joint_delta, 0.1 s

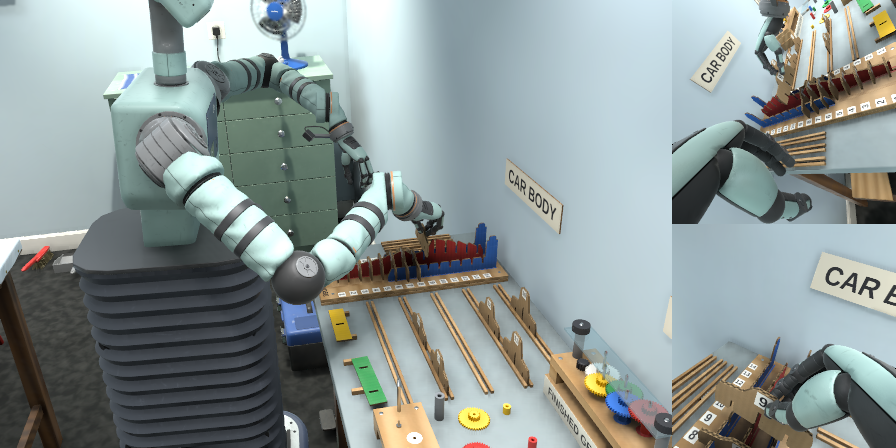R joints 42 34 -39 102 56 -69 80, 531 -50 111, -1 50 -87, 100 7 3, 0, tips 13 33 104, 17 46 105, 3 45 106. L joints 52 78 -59 129 78 -53 38, 408 193 137, 0 0 -100, -70 71 0, 30, tips 12 -18 105, 18 -60 106, 4 -61 105. Torso joints 286. Base. Camera 265 -1309 751, 5 90 -43, 100 -8 -5

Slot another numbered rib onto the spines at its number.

R499479492473474521490501t501511496i500493497m501496498 L500500500501499500501501t500500500i500500500m500500500 B500500500
